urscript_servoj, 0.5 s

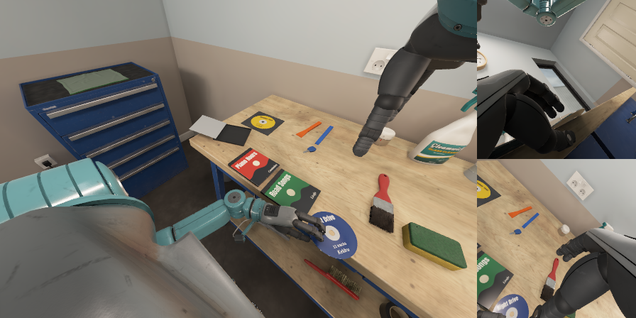R joints 134 6 -80 99 -90 100 -88, 407 46 311, 0 0 -100, 100 0 0, 96, tips 15 -12 123, 21 106 124, 4 106 125. L joints -2 15 -14 111 112 -51 -90, 378 18 2, 31 -85 -42, -14 40 -91, 32, tips 15 -23 124, 21 -69 125, 4 -70 125. Torso joints 279. Camera 139 55 436, 52 48 -71, 68 -73 0
servoj([2.3431, 0.1067, -1.4005, 1.7202, -1.5682, 1.7398, -1.5305]) # right
rq_move(0) # right
set_thumb([0.015, -0.012, 0.123]) # right
set_index([0.021, 0.106, 0.124]) # right
set_middle([0.004, 0.106, 0.125]) # right
servoj([-0.0267, 0.2598, -0.2418, 1.9357, 1.9464, -0.8984, -1.5781]) # left
rq_move(171) # left
set_thumb([0.015, -0.023, 0.124]) # left
set_index([0.021, -0.069, 0.125]) # left
set_middle([0.004, -0.070, 0.125]) # left
set_torso([0.279])

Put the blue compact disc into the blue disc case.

servoj([-0.0084, 0.2493, -0.2539, 1.9219, 1.9343, -0.8907, -1.5720]) # left
rq_move(206) # left
set_thumb([0.016, -0.030, 0.124]) # left
set_index([0.021, -0.062, 0.125]) # left
set_middle([0.004, -0.063, 0.125]) # left
